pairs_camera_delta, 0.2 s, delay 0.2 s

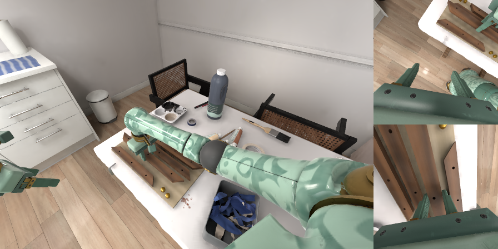R -171 133 660, -2 73 68, -64 52 -57, 32. L -429 158 451, 14 38 91, 94 25 -25, 80. Base. Head -29 44. Camera 1364, 0 -72 -69

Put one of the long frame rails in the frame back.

R: position x=+0 y=-24 z=-22 rotation rx=-0.2 ry=+0.1 rz=-0.1 grip=-31 | L: position x=+0 y=+0 z=+0 | base forward=+0 left=+0 turn_left=+0.0
